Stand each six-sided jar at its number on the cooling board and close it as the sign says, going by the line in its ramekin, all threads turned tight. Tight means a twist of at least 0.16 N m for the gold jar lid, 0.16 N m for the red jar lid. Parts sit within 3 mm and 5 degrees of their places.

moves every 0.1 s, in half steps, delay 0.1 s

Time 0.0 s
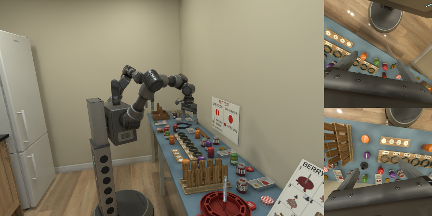C512 R540592556500600500451500587110e484518523 L468586642500600500451500587110e424509692

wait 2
R499500496
R496500491502500500500
R494502483506502501500
R493504475508502500500
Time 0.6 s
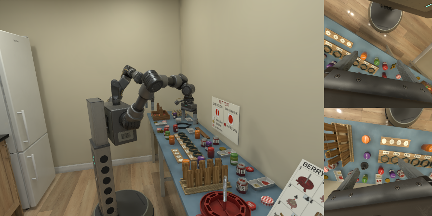C512 R539592554500600501451499587110e484518522 L469587642500600500451500587110e424509692

R490504472508502500500
R487508468511502502500
R485512466513502501500e478524454
R482516463515502501500e474530446
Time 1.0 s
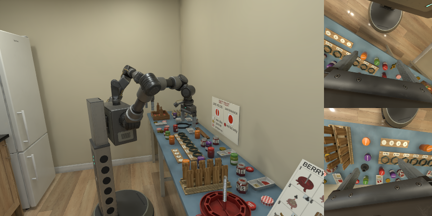C512 R537594548499600509453492588110e481522514 L468587642500600500451500587110e424509692

R480520463517500502500e475538442
R478528466519498504500e479548439
R478534472521496504500e481554439
R475540481523494503500
